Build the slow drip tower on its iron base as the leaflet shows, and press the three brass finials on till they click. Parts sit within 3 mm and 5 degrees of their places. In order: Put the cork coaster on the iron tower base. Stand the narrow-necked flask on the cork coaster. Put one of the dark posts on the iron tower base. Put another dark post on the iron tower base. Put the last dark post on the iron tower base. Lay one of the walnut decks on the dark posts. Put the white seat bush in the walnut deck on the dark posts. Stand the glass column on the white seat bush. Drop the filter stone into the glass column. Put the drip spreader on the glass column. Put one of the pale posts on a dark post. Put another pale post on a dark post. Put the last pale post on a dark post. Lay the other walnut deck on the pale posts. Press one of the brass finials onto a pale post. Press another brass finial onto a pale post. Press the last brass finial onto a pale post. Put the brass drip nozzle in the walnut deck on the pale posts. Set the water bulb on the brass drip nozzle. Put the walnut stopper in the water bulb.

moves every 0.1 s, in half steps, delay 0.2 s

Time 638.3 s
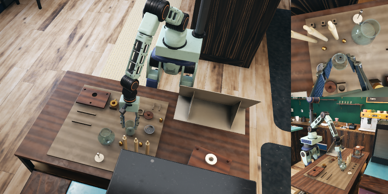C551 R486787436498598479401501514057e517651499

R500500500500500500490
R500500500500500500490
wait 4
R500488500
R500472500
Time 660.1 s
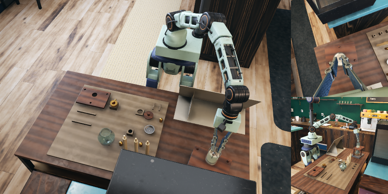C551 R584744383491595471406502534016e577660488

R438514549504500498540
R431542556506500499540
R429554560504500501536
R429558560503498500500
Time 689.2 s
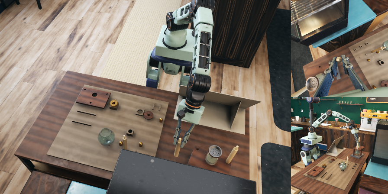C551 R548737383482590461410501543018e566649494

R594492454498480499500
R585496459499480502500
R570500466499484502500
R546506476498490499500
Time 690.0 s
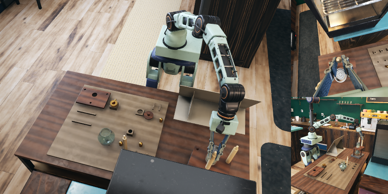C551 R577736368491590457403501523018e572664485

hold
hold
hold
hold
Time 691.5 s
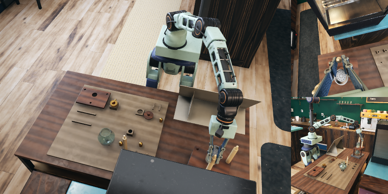C551 R577742368492590457403502522018e572665484

R500512500
R500510500
R500510500
R500508500
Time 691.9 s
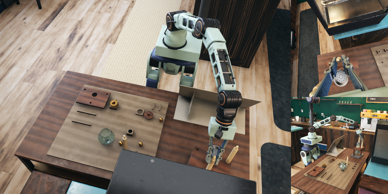C551 R577744368492590457403502522018e572666484

hold
hold
hold
R500500500500500500517
hold
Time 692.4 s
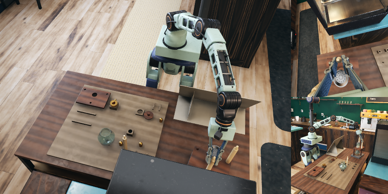C551 R577745368492590457403502522018e573666483

hold
hold
hold
hold
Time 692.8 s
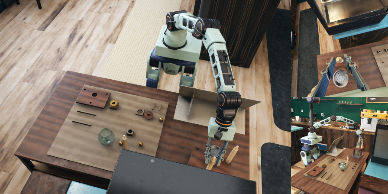C551 R577745368492590457403502522035e573666483

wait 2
R500488500
R500472500
R500446500
R499430502
R492432504
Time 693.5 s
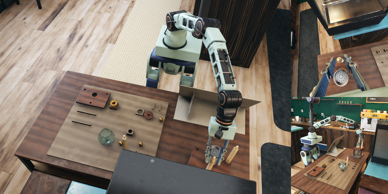C551 R577741368492590457402502522035e572664484

R483448507503500500504
R465470515506502499500
R448488522507504497500
R427504534510506497500
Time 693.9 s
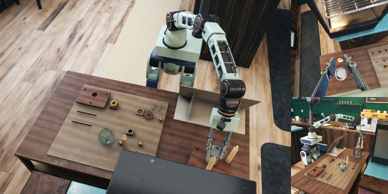C551 R575728369492590458402502522037e569661486

R411510540511506495500e465470515
R404514542512506496500e464474513
R404516542512506496500
R403518544512506496500
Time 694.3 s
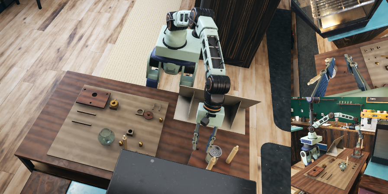C551 R558729377493593464404503526039e562654489

R402522546512506496500
R406524544512506496500
R407526542512506496500
R407528542512508496500
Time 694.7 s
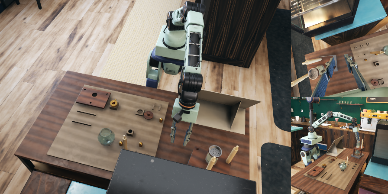C551 R536733386495596473405503531039e551651491

R406532544512508496500
R410534542511506498500
R408538543511506498500
R408540543512506496500
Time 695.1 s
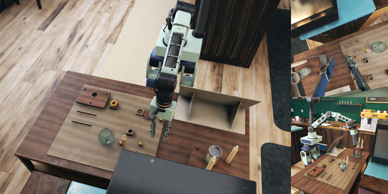C551 R516739395496598482407503536039e541652490

R408540540512506496500
R411542540512506496500
R416540539511506498500
R424542535510506500500
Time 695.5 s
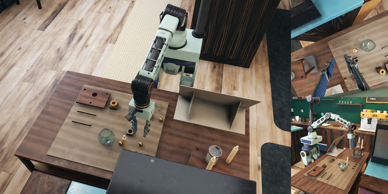C551 R496748404499600490408503540039e530658489

R443542526508504499500
R468538514
R488530506
R498514503
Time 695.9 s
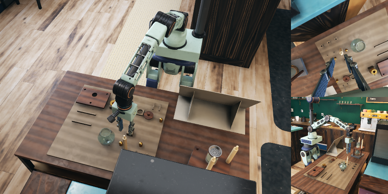C551 R481757411500600497410501543039e522665487

hold
hold
R501500498
hold
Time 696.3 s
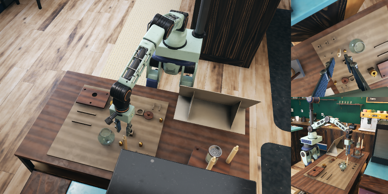C551 R480760412500600497410501543039e522665486

hold
hold
R501512498
R501528496498500499500
R501552496
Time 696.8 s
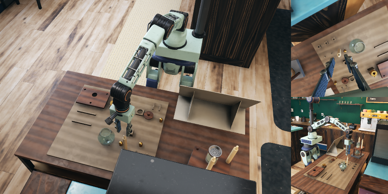C551 R480760412500600497410501543039e522666486

R500568497
R501568498
R500552500499500502500
R502536501
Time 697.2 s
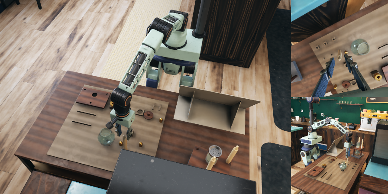C551 R480773411501600497410502543039e521672484

R502524501
R500514500
hold
hold
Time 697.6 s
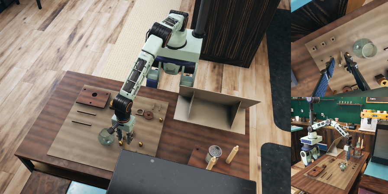C551 R481780411500600497410501543039e521674483

R500498500500500500460
hold
hold
hold
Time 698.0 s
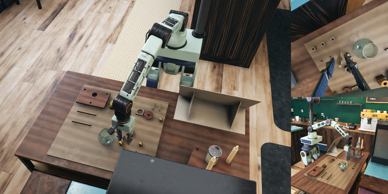C551 R480780411500600497410501543031e521674483

hold
hold
hold
hold
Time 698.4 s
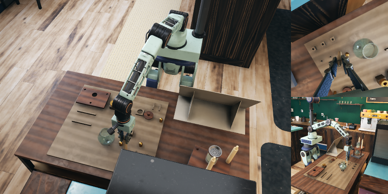C551 R480780411500600497410501543018e521674483

R500488500
R500470500
R508446499
R520430497
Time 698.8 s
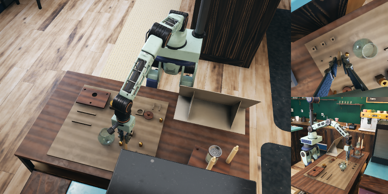C551 R480777411500600496410502543018e521672483

R542428493
R561440489e544462507
R582452484e554466504
R594460481e554472504
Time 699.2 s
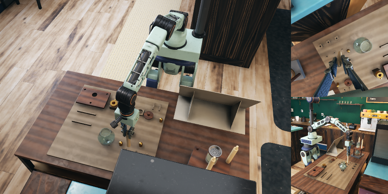C551 R489763409500600496410502543018e527663486

R599464481500498500500e554476504
R599466481
R601464481
R601464481
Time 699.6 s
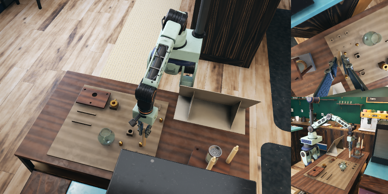C551 R510754405499600496409501542018e539657487

R600466480
R601466481
R601466481500498500500
R603464479
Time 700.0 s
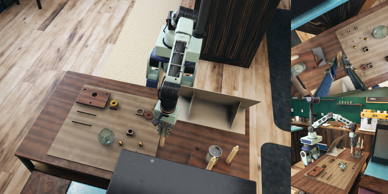C551 R533747401499600497409501542018e550655487

R601464481
R599466481
R593470482
R582476484500498500500
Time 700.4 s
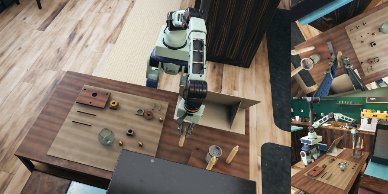C551 R553739398499600497409501542018e557656487

R560488488
R539502493
R521514495500500497500
R511520498
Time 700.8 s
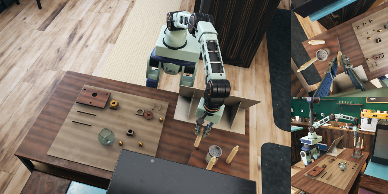C551 R569736395499600497409500541018e565661485

R506514499
hold
hold
hold
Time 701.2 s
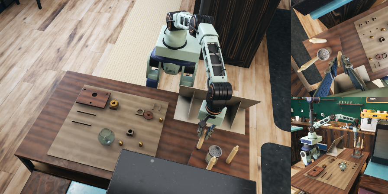C551 R571738395500600497409501541018e565662484

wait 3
R499502502
R498506503
R498508503
R498508503501498498500
R499508502
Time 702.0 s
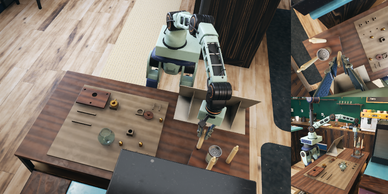C551 R570739395500600497409501541018e565661485

R499510502
R500512500
R500510500
R500510500
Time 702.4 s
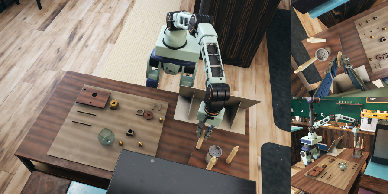C551 R570741395501600497408502540018e565662484

R500510500
R500510500
R500510500
R500508500
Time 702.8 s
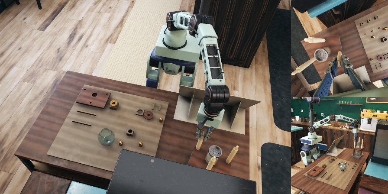C551 R570744395501600497408502540018e565662484

R500508500
R500508500
hold
hold
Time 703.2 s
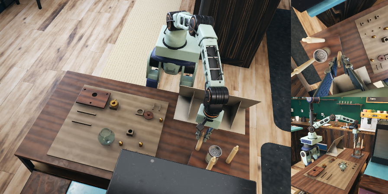C551 R570746395501600497408502540018e565662484

R500500500500500500517
hold
hold
hold
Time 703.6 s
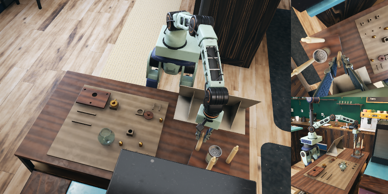C551 R570746395500600497408502540028e565662484

hold
hold
R500488500
R500472500
R500446500
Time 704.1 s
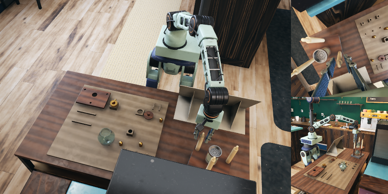C551 R570745395500600497408502540035e565662484

R500428500
R495434504
R488452511502502501540
R478470517501506498540
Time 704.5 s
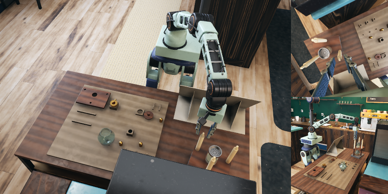C551 R570732396500600497408502540035e564660485

R467486523502510497540
R446500538505516493540
R430510551504520491540
R419514560504522491540
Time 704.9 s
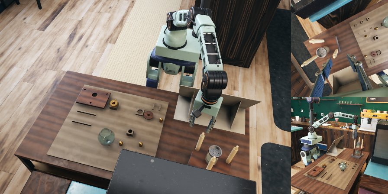C551 R562728401503600499412503547073e560653490

R413514564506522492540
R412516563506522492536
R413516564506522492500
R416516563506522492500e470476525
